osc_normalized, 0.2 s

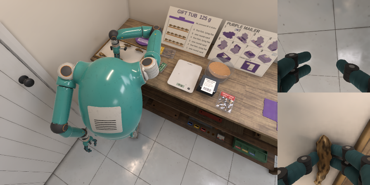R 396 16 791, -1 0 -100, -100 1 1, 14, tips 0 -15 145, 12 17 146, -12 16 146. L -250 251 340, -30 -11 -95, 77 -61 -17, 39, tips 0 29 146, 12 -28 146, -12 -28 146. Base. Camera -454 -212 1678, 51 4 -86, 4 -100 -3

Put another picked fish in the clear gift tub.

[-0.004, -0.056, 0.168, 0.000, 0.002, -0.028, 1.00, 0.000, 0.000, 0.000, 0.000, 0.000, 0.000, 0.000, 0.000, 0.000, 0.000, 0.000, 0.000, 0.000, 0.000, 0.000, 0.37, 0.000, 0.000, 0.000, 0.000, 0.000, 0.000, 0.000, 0.000, 0.000, 0.000, 0.000, 0.000]
